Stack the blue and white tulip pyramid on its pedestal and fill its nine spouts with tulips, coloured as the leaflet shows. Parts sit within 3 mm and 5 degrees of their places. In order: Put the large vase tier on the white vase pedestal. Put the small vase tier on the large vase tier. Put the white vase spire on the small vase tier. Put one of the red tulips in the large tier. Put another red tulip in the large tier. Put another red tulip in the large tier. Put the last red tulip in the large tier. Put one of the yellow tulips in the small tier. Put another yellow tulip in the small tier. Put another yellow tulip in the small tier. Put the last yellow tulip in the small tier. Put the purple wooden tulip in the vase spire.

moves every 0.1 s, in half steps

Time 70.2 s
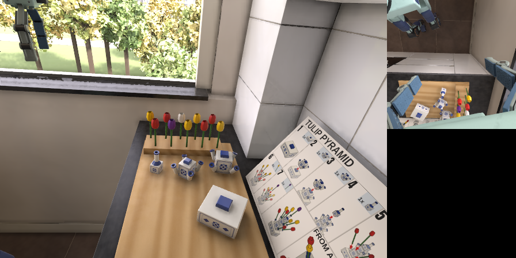C530 R390540409500600501466499594138e348487334

hold
B505499500
B518498500
B533497500
B542496500
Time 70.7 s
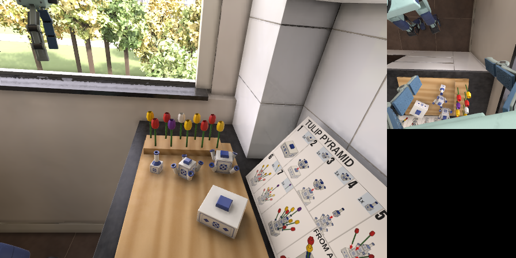C530 R399540411500600501466499594138e355487335

B541496500
B530497500
B513499500
hold
hold
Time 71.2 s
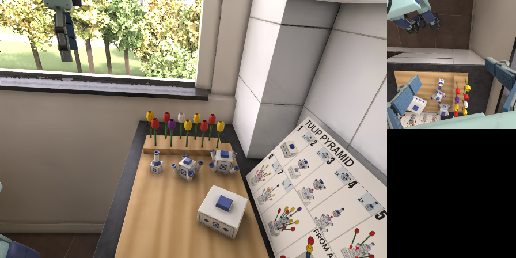C530 R409540414500600501466499594138e367487339

hold
hold
hold
hold
R513508499499492498497
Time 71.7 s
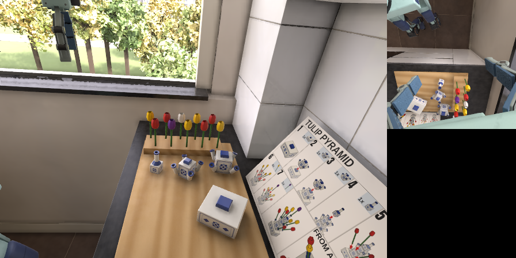C530 R410540414500600501465499594138e367487338

R527516497498482496489
R550530496498466494500
R571542494497452493490
R586550492495446489500
R590552493497442488487
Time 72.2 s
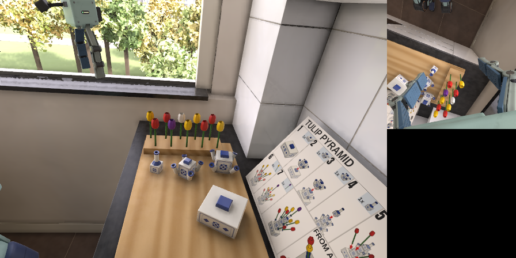C530 R427550412507600499432506573116e370488342

R588552493497440488500
R589552491495440487487
R590552493493442488500
R590552493491442489487
R592554492488440488500
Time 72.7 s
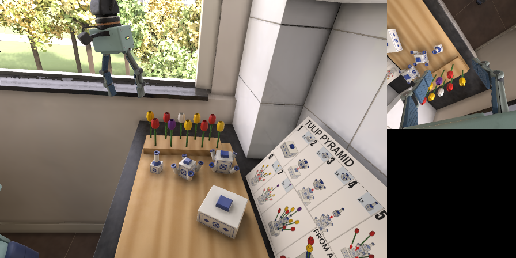C530 R452565410518598500405517525090e377490347

R590552493488440486489
R588552493488442486500
R588552493486442488492
R591552495485442489500
R593552494482442488496
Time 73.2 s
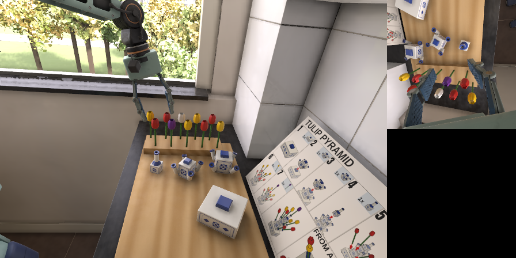C530 R474578409527596499407526474077e388496354

R590552493480442489500
R591552495479442487500
R591552495479444487500
R589552495478444488497e550538520
R589552495476444488500e552542520
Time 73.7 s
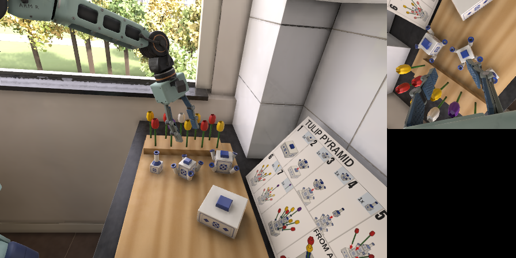C530 R501594407539592497441522422070e403505360

R591554499476444488500e554546516
R589552506474446489500e557552517
R586550514474448489500e557560522
R579546517475452491500
R564538514477462492500
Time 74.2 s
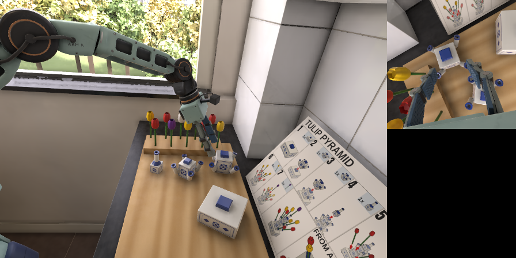C530 R522606408547588496482505402070e418520365

R536520509489478494500
hold
hold
R499498503
hold
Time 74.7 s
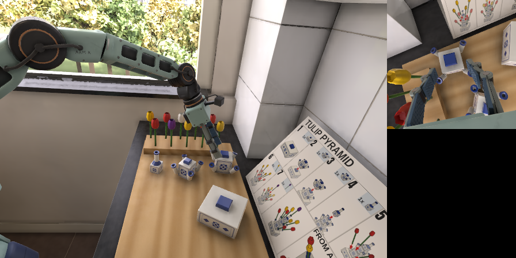C530 R526609409550587496491500400070e421524366

hold
R503504501
R506510500
R514520498
R519526499
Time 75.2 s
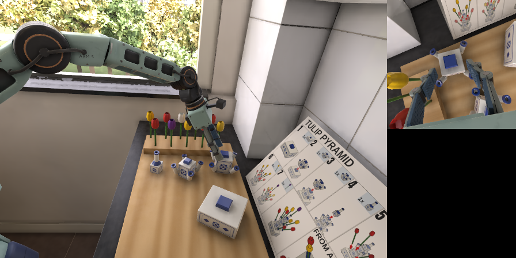C530 R529612409550587496491500400070e423526366

R521532498500502500500
R521536498
R521534498
R519530499
R513520499
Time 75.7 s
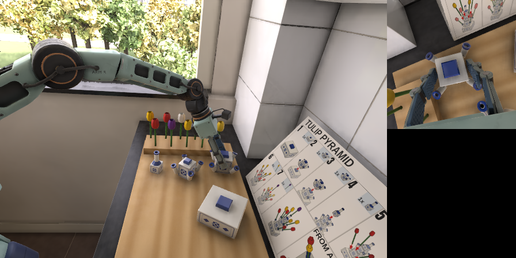C530 R534620409550587495490500400070e428534367

R506514500
hold
hold
R500500500500500500478
hold
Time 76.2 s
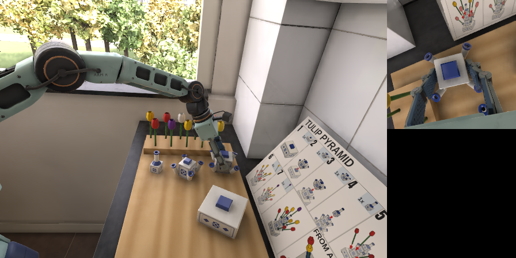C530 R534621409550587496490500400063e428536367

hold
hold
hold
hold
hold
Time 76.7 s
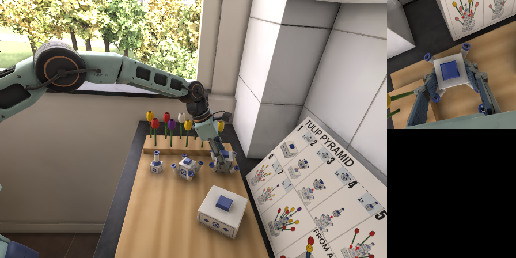C530 R534621409550587495490500400057e428536367

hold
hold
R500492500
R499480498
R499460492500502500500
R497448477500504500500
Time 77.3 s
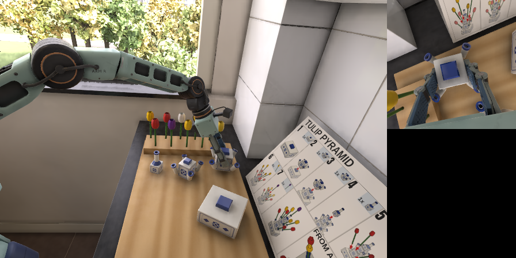C530 R534616407550587495489500401058e428534367

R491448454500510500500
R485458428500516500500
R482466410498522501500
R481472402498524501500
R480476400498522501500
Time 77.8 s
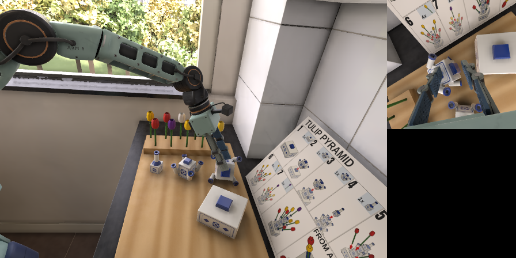C530 R530606386549586487473501404048e422520359

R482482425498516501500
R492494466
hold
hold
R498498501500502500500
